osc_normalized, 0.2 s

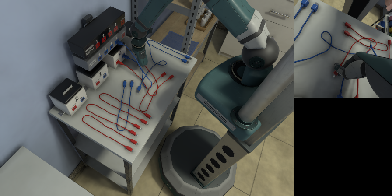R 529 179 26, 60 -5 -80, -79 7 -60, 0, tips 46 56 112, 20 45 120, 5 40 64. Base. Camera -109 656 841, 42 -38 -82, -61 -79 5

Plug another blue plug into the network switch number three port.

[0.031, -0.138, 0.042, 0.002, 0.001, -0.386, 1.00, 0.000, 0.000, 0.000, 0.000, 0.000, 0.000, 0.000, 0.000, 0.000, 0.000, 0.000, 0.000]
